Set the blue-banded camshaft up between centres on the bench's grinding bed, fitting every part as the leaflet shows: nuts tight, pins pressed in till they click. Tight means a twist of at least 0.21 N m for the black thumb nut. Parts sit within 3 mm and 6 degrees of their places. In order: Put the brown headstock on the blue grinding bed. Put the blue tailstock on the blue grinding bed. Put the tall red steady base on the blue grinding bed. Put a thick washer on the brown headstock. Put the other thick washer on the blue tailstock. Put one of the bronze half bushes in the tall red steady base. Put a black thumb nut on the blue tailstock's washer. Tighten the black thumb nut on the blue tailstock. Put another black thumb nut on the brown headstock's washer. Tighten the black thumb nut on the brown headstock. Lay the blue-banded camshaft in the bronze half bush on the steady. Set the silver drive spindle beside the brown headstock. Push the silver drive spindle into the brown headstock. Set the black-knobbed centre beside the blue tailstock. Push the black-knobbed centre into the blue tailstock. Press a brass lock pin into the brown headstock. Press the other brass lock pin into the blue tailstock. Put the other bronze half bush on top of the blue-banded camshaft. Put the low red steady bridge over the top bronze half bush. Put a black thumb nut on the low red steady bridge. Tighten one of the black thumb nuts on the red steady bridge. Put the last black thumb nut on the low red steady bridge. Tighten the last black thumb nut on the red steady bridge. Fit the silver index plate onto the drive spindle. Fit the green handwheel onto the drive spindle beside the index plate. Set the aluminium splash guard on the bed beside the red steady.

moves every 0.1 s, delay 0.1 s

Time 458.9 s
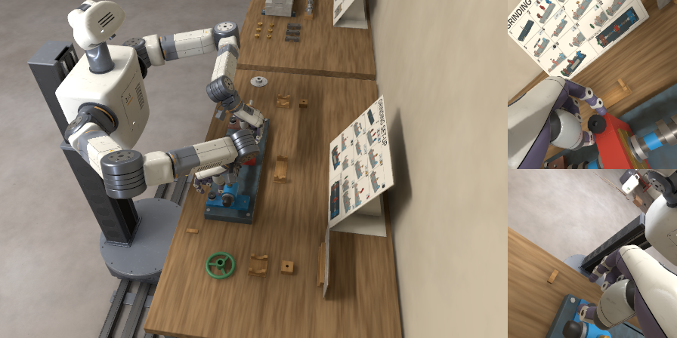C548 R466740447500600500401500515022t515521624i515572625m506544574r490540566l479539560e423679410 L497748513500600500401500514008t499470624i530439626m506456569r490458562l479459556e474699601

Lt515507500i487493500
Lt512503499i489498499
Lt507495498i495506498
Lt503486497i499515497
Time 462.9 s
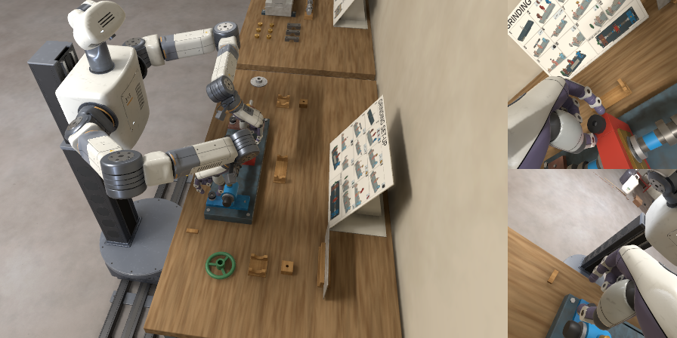C548 R466740447500600500401500515022t515521624i515572625m506544574r490540566l479539560e423679410 L497748513500600500401500514013t504473624i526435625m506456569r490458562l479459556e474699601

Lt511501499i490499499
Lt506492498i495508498
Lt503484497i500516496
Lt502482497i502518496
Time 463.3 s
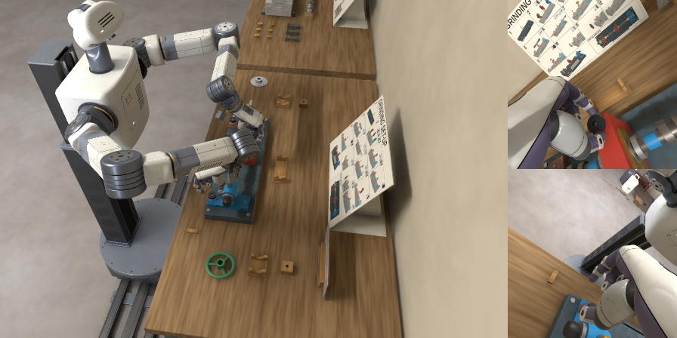C548 R466740447500600500401500515022t515521624i515572625m506544574r490540566l479539560e423679410 L497748513500600500401500514012t514473624i515436625m506456569r490458562l479459556e474699601

Lt498483496i503517495
hold
Lt498483495i504518494
Lt498482495i504518494
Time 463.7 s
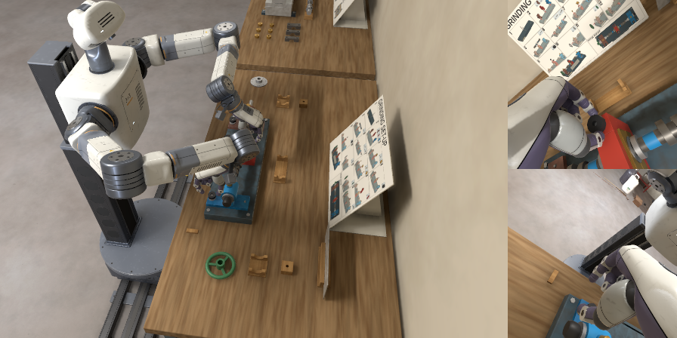C548 R466740447500600500401500515022t515521624i515572625m506544574r490540566l479539560e423679410 L497748513500600500401500514011t512472624i517437625m506456569r490458562l479459556e474699601

Lt499481496i504518494
Lt500480496i502518494
Lt501480496i500519494
Lt503480496i499519494
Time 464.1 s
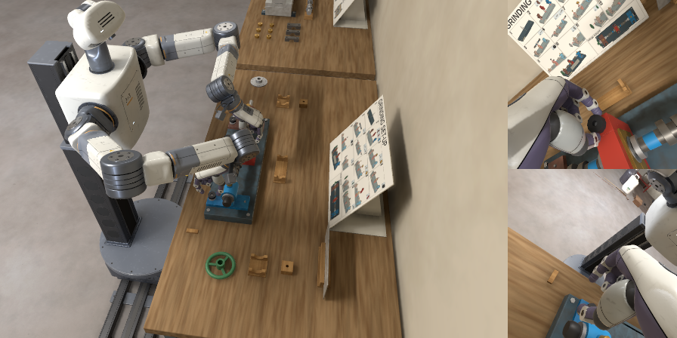C548 R466740447500600500401500515022t515521624i515572625m506544574r490540566l479539560e423679410 L497748513500600500401500514007t504469624i525439625m506456569r490458562l479459556e474699601

Lt505480497
Lt497498500i504502499
Lt496501500i504498500
Lt498503500i502496500
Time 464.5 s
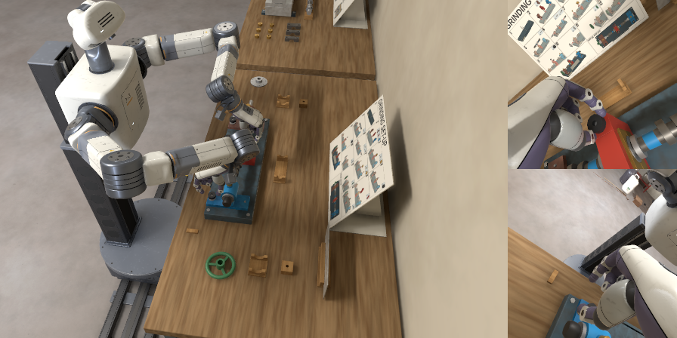C548 R466740447500600500401500515022t515521624i515572625m506544574r490540566l479539560e423679410 L497748513500600500401500514003t499467624i531442625m506456569r490458562l479459556e474699601

Lt503506500i497494500
Lt509508500i490492500
L500500500t514508500i486493500
Lt513504500i488497500
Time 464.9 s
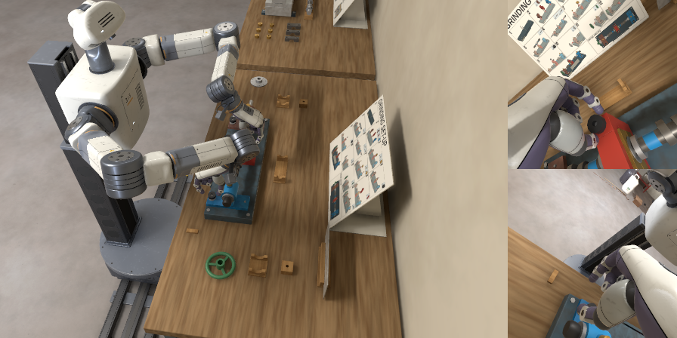C548 R466740447500600500401500515022t515521624i515572625m506544574r490540566l479539560e423679410 L497748513500600500401500514015t507475624i522434625m506456569r490458562l479459556e474699601

Lt508496499i494504499
Lt504487497i499513497
Lt502482496i501518496
Lt498482496i502518495
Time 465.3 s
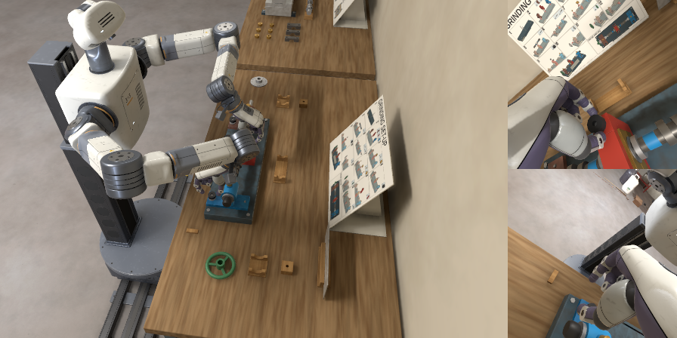C548 R466740447500600500401500515022t515521624i515572625m506544574r490540566l479539560e423679410 L497748513500600500401500514013t514473624i516436625m506456569r490458562l479459556e474699601

hold
Li504518494
Lt498481495i504518494
Lt498480496i504519494
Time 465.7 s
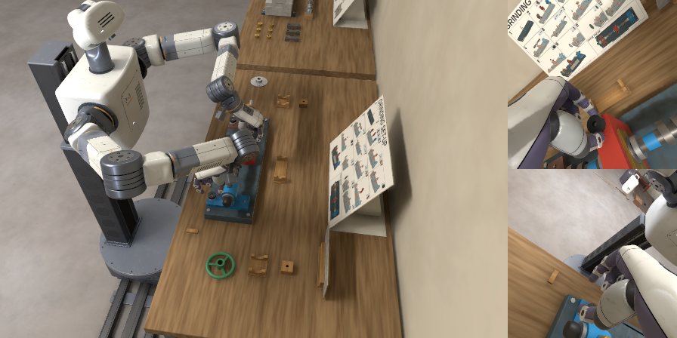C548 R466740447500600500401500515022t515521624i515572625m506544574r490540566l479539560e423679410 L497748513500600500401500514012t511473624i518436625m506456569r490458562l479459556e474699601

Lt498479496i503519494
Lt500479496i502519494
Lt503479496i501519494
hold
